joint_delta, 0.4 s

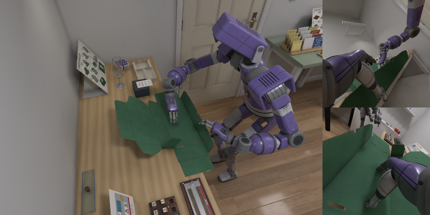R joints 72 38 -51 96 81 -69 -45, 488 -79 815, 2 3 -100, 9 100 3, 96, tips 15 -12 122, 21 105 125, 4 107 125, -13 107 122. L joints -4 24 13 129 107 -49 -78, 346 127 875, 46 -62 -63, -37 51 -77, 96, tips 15 13 123, 21 -103 125, 4 -106 125, -12 -107 122. Torso joints 395. Base. Camera 781 787 1820, -17 -68 -71, -97 26 -2

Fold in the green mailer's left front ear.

R497492488483491496494491t498504501i500502499m501496502r500500500 L484501582454522508496500t500500500i500498500m500499500r500500500 B500500500
